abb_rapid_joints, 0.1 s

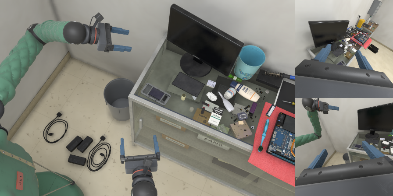R joints 36 21 -9 132 -96 77 -9, 612 -60 1067, 23 95 -19, 97 -24 -1, 110. L joints 51 59 -17 134 -129 79 42, 694 326 1160, 92 -20 -35, -20 -98 4, 78. Torso joints 510. Camera 492 -436 2156, 17 43 -88, 94 -33 2
T_ROB_R: MoveAbsJ [35.5,21.3,-9.4,132.4,-96.2,76.6,-9.4], vmax, fine, tool0;
T_ROB_R: g_MoveTo 110.0;
T_ROB_L: MoveAbsJ [51.4,58.5,-17.1,134.1,-128.8,79.5,42.1], vmax, fine, tool0;
T_ROB_L: g_MoveTo 77.8;
Set_torso [510.5];

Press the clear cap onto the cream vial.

T_ROB_R: MoveAbsJ [35.6,21.3,-9.5,132.4,-96.2,76.6,-9.4], vmax, fine, tool0;
T_ROB_L: MoveAbsJ [54.0,53.2,-23.5,132.8,-133.3,82.5,42.4], vmax, fine, tool0;
T_ROB_L: g_MoveTo 73.8;
